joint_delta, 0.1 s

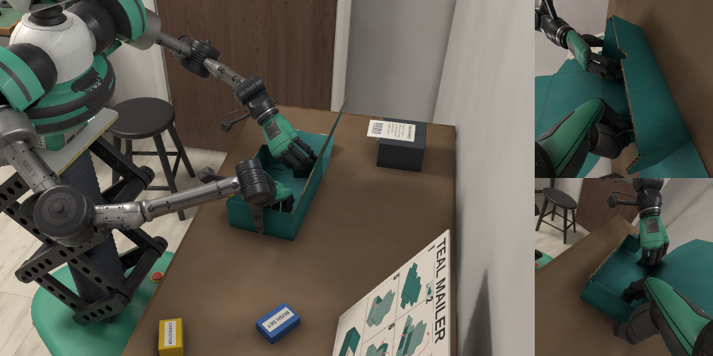R joints 67 29 -56 73 90 -77 -58, 555 -79 34, -1 -1 -100, 0 100 -1, 39, tips 16 23 124, 21 77 126, 4 78 125, -12 99 122, -27 74 109. L joints 40 41 -43 110 32 -54 -28, 576 122 40, 60 24 -77, -40 92 -2, 0, tips 11 -39 123, 22 -50 125, 4 -52 124, -13 -53 121, -27 -49 109. Torso joints 227. Base. Camera 870 -901 861, -27 73 -63, 94 33 -2

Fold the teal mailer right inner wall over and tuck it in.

R499498500491500500493483t500502500i500493499m500497500r500500500l500498500 L498496494482505504495501t509468484i498519490m500509495r500503499l500499500 B500500500
